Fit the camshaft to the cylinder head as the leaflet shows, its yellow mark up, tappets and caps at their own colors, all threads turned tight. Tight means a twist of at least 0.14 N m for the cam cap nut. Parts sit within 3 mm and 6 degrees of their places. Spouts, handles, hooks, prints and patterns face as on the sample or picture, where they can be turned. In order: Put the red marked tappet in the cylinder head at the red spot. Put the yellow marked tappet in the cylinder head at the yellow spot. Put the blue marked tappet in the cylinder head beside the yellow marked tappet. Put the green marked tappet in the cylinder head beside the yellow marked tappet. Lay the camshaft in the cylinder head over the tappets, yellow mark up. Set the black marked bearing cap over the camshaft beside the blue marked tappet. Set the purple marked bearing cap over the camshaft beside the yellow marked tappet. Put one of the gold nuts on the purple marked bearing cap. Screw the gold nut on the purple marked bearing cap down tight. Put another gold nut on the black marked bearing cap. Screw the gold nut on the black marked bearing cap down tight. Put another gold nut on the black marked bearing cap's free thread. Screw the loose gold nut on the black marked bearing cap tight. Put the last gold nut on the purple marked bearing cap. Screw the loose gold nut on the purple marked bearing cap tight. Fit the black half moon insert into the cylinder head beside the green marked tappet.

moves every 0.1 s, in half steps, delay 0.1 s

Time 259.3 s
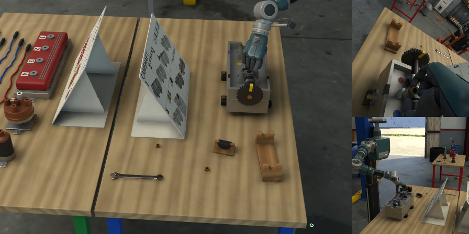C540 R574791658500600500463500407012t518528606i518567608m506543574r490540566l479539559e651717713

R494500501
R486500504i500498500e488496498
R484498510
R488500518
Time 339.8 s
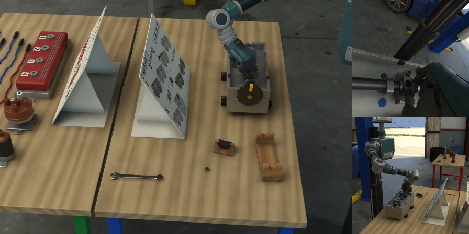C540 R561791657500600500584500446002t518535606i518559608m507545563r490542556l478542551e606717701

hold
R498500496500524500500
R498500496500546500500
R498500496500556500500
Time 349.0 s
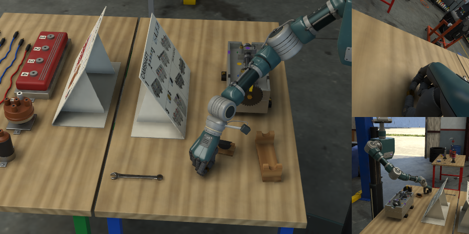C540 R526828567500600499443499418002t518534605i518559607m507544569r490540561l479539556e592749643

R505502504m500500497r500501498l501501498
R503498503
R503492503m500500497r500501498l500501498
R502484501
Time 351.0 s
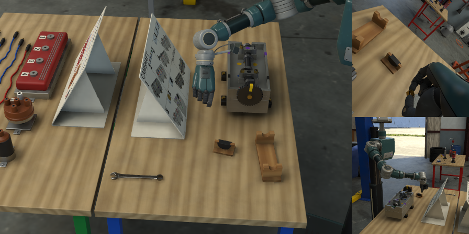C540 R529798627499600500504500400002t518534606i519558607m507545565r490542557l478542552e598733684

R533474602501464498500e515470538
R538472598501464498500e518472535
R545472596501464498500e522474536
R549474594501464498500e524472537
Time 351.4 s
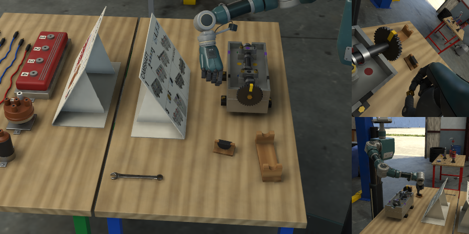C540 R537792649499600499530500405002t518534606i519558607m507545565r490542557l478542552e603727693

R556474590501464498500
R561474586501466498500
R565472584501466498500
R570474582501466498500
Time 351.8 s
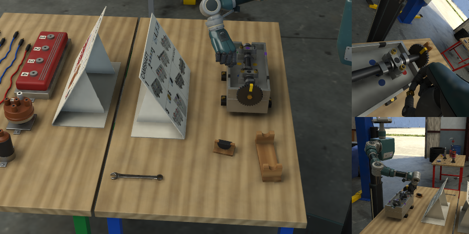C540 R549787668499600499553500415002t518534606i519558607m507545565r490542557l478542552e611722702

R571474581501466498500
R571476581501466498500e546472535
R571476581501466498500e547468534
R570474578501466498500
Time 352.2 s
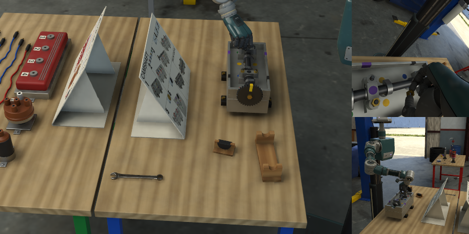C540 R564782687499600499573500431002t518534606i519558607m507545565r490542557l478542552e622716710

R562488566501472498500
R545512549501480498500
R527528530501486498500
R511528512
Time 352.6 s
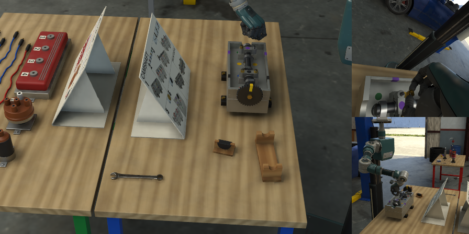C540 R574783698500600500583500444002t518534606i519558607m507545565r490542557l478542552e629714713

R503518500
R501508496
hold
hold
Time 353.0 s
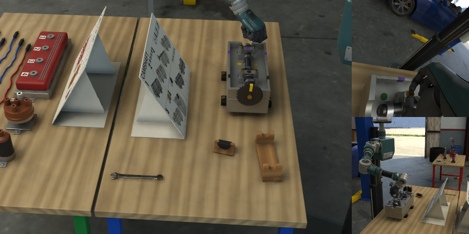C540 R574786699500600500583500445002t518534606i519558607m507545565r490542557l478542552e629716713

hold
R502506491
R503512484
R504514483
R504512485
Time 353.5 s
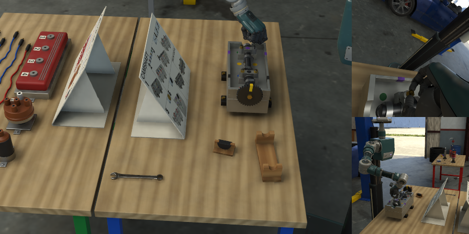C540 R575787697500600500583500445002t518534606i519558607m507545565r490542557l478542552e629717712

R504510488
R503508490
R502504491
R501502496
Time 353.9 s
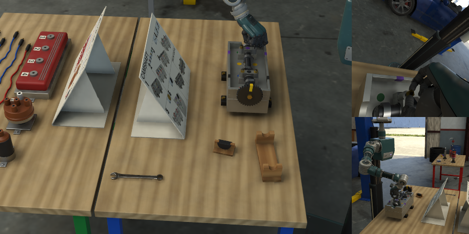C540 R575790695500600500583500445002t518534606i519558607m507545565r490542557l478542552e629718712

R501502498
R501504498
R501504498
R501504498
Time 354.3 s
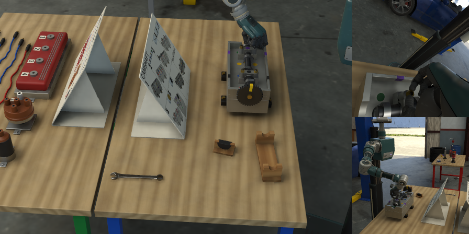C540 R575790695500600500583500445003t518534606i519558607m507545565r490542557l478542552e629718712

R501502498
R501502498
hold
hold
R501502498500532500500
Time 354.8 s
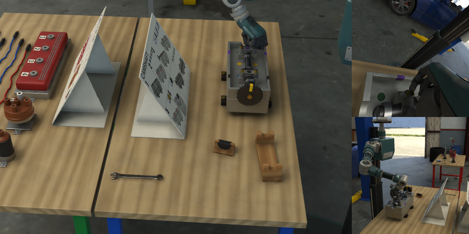C540 R575791695500600500583500445003t518534606i519558607m507545565r490542557l478542552e629718712

R500502497502566501500e532498511
R500500500502590501500
R500498500499602502500
R501500498499606502500
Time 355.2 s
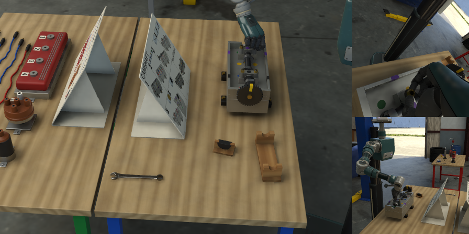C540 R575791696500600500538500408002t517534606i519558607m507545565r490542557l478542552e639718715

R501500498499606502500e585484515
R501498498499596502500
R501498498500582500500t500502500i500497499
R501498496500550500500t500501500i500499500
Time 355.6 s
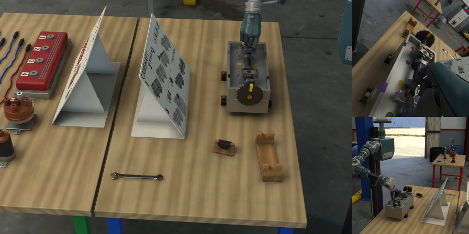C540 R575791696501600500471500404002t517534606i519558607m507545565r490542557l478542552e655715717

Rt500499500i500500499
R501500496500502503500i500501500
Rt501497500i500502499
Rt501497501i500503500
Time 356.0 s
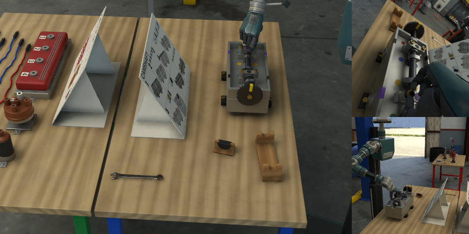C540 R575791696500600500463500407005t517532606i518559607m507545565r490542557l478542552e657714717

Rt500494501i499506500m500500501r500499501l500499501
R500498497t500496500m500499505r500500502l500498504
Rt500498500i499504501m500499507r500498506l500500503
Rm499499507l500500503
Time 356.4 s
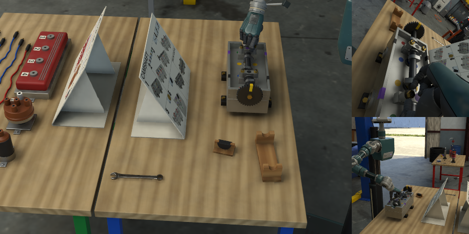C540 R575791696500600500463500407012t517527607i518565607m507544569r490541560l478540555e657714717

Rr500500504l500500503
Rm500500503r500500502
Rr500500502
Rm500500501r500500502l501500501
Rr500500502
hold
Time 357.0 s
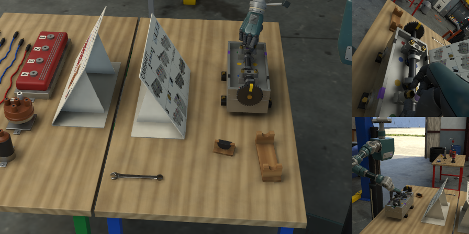C540 R574791696500600500463500407012t517528607i517566608m506543574r490540566l478540558e657714717

Rl500499501
R505500497
R518500494
R532500492l501500501
R535500508
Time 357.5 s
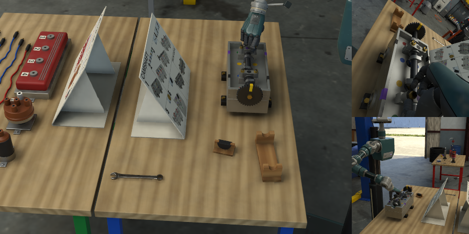C540 R578791695500600500463500407012t517528607i517566608m506543574r490540566l478539559e660713717

R527500524
R505500522
R487498507
R477498494
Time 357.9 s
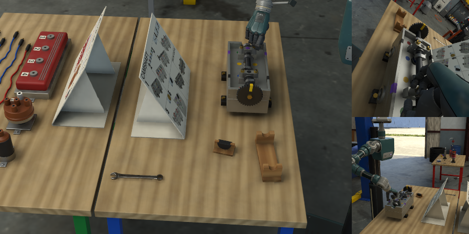C540 R580791699499600500463499407012t517528607i517566608m506543574r490540566l479539560e661713717

R478498489
R477498494
R476498504
R483498515
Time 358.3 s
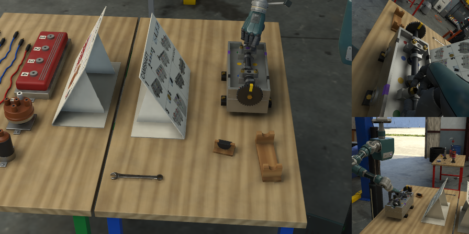C540 R575791698500600500463499407013t517528607i517567608m506543574r490540566l479539560e657714717

R489498520
R491498521
R485498509i500498499
R477498468i500499500
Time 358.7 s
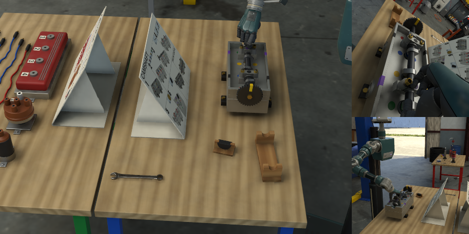C540 R572791703500600500463499407012t517528607i517566608m506543574r490540566l479539560e654715717

R472498433e476506498
R490498443
R513498475
R526500500
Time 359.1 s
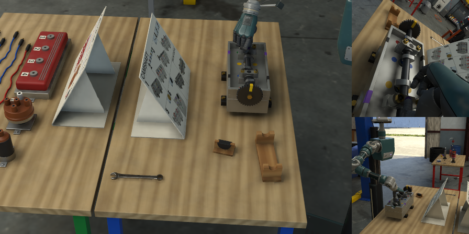C540 R570791693500600500463500407012t517528607i517566608m506543574r490540566l479539560e653716717

R525500507500500500500
R524500502
R523498491t503500500
R518498481
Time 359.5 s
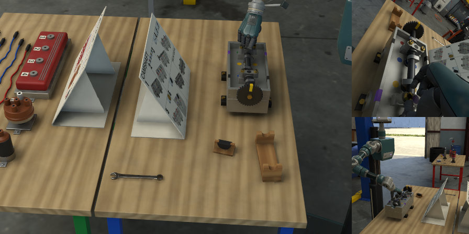C540 R574791695500600500463500407013t516527607i517566608m506543574r490540566l479539560e657714717

R514500473t503501499
R513500472
R517498483t501502499
R525498526t500501500
